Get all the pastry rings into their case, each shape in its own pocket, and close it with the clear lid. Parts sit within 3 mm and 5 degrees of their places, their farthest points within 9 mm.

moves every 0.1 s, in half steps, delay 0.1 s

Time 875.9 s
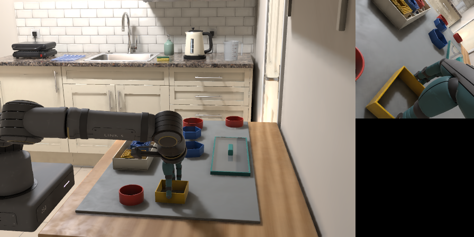C516 R495612477500600500517500599077t513493604i518583606m504582605e416561452

R500476500
R498454502i500498500m500498500
R488428520i500497500
R475418541i500496501
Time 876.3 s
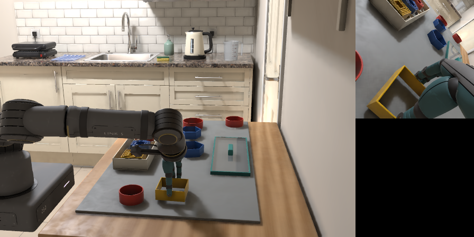C516 R495608477500600500517500599073t513497605i518582606m504581605e415559453

R459434572m500497500
R444458598500498502500
R434480615
R429492624e454460502
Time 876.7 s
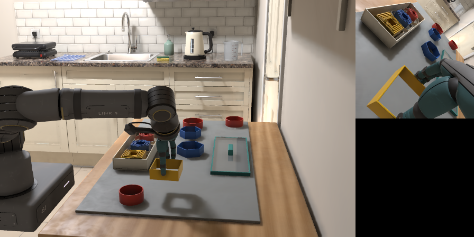C516 R490599485500600499517501599073t513496605i518582606m504581605e411552453

R427498626500498500500
R425500626502498500500
R427500626502496500500
R427502624
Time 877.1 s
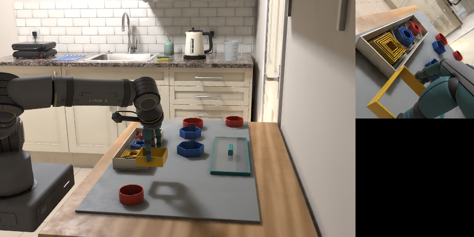C516 R478598507500600499515501599073t513496605i518582606m504581605e403544455

R432504617
R439508604500498500500
R452514583500498500500
R465520559
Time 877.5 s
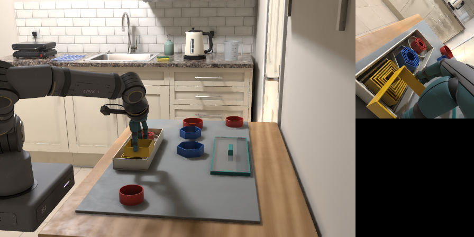C516 R468599524500600499514501599073t513496605i518582606m504581605e401539458

R480518535
hold
hold
hold
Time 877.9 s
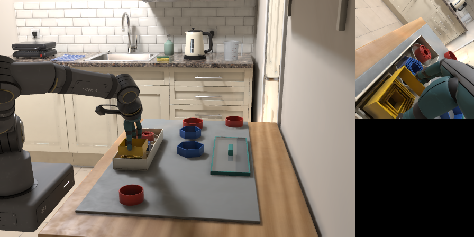C516 R465601530500600499514501599073t513496605i518582606m504581605e402539459

hold
R500502500
R500504502502500500500
R500512504
R500520502
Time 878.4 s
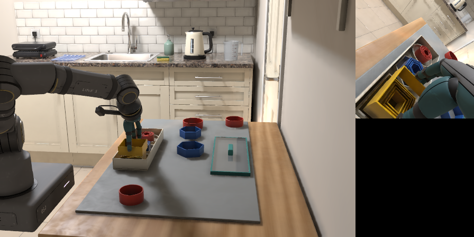C516 R464602531500600500513500599073t513496605i518582606m504581605e402539459

R500528502
R500532500
R500534500
R502534500
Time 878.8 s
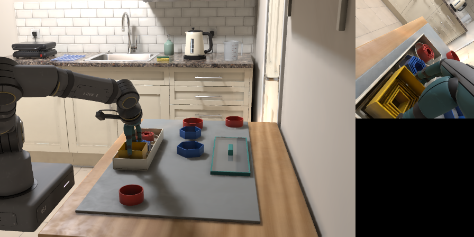C516 R464606531500600500513500599073t513496605i518582606m504581605e404540459

R500528500
R502522500
hold
hold
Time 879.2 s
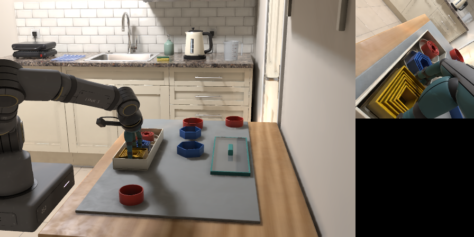C516 R465610531500600500513500599073t513496605i518582606m504581605e405541459

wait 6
Rt500502500i500498500m500499500
Rt499500500i500501500m500499500
Rt500499500m500501500
Rt500499500i500502499m500502500
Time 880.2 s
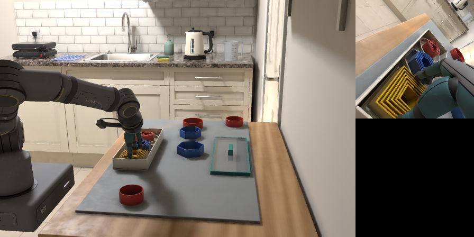C516 R465611531500600500513500599074t512494605i518582606m504581605e405541459

hold
hold
R502496498
R502492498
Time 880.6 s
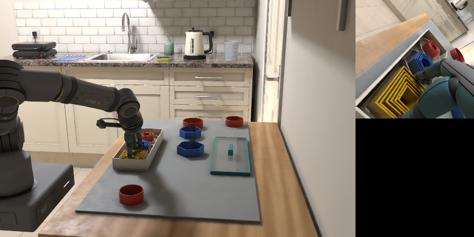C516 R465611531500600500513500599076t512493604i518582606m504582605e405541459

R502484500i500503499
R500476500t501501500
R500468500i500504499
R500462500t501502501i500504499
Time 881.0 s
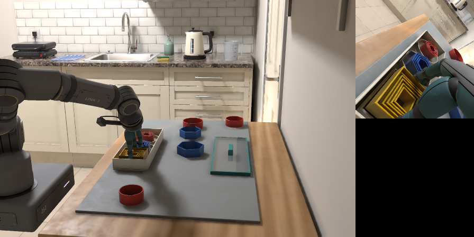C516 R465608531500600500514500599076t513494604i518582606m504582605e404540459

R500468500i500504499
Rt499500500i500502499m500504500
Rt500499500
Rt500498499m500504500
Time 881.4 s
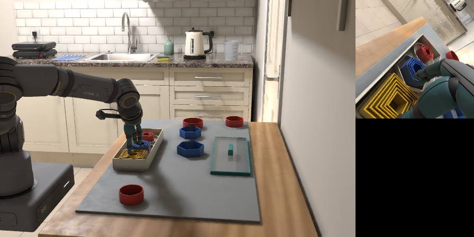C516 R465604531500600500513500599077t513495605i518585605m504584605e403539459

Rt500498499i500501500
hold
R501500496t500502500i500496500m500497500
R503496477500506504500t500504501m500495500
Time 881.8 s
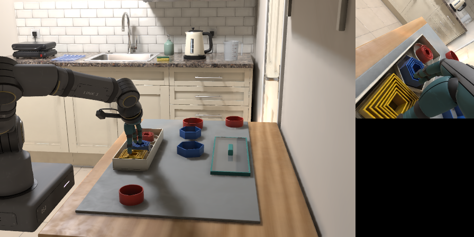C516 R465604531500600500513500599080t513492604i518585605m503586605e403539459

R504494453501514506500i500496500
R508492420501526510500t500503501m500497500
R509494394503534512500i500498500m500499500
R512496373504540514500t500506502i500495501m500498500
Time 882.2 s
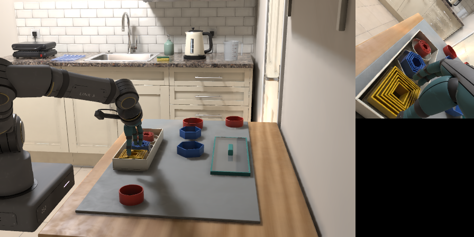C516 R465603524497600501521500598073t513496605i518582605m504582605e400539458

R511498364506542515500t500501499i500499500m500499500
R513500359506544515500t499500500i500498500m500498500
R512500357506546515500t500503500i500497500m500497500
R512500355506546515500t500497499i500502500m500501500
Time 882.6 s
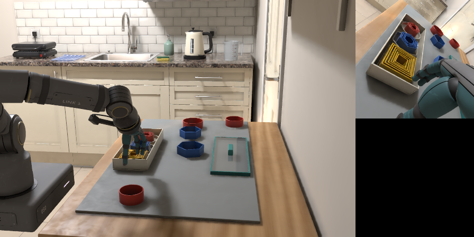C516 R467603502490599506545499589067t513499606i518578606m504580605e389541453

R512500357508546515500t500499499m500501500
R510502368508542513500
R509504382507538511500
R508508404505530509500
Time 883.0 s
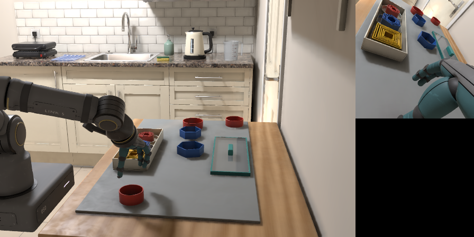C516 R469603481485598514564499577070t513498605i518581606m504581605e385543450

R507512429505524507500
R504512455
hold
hold
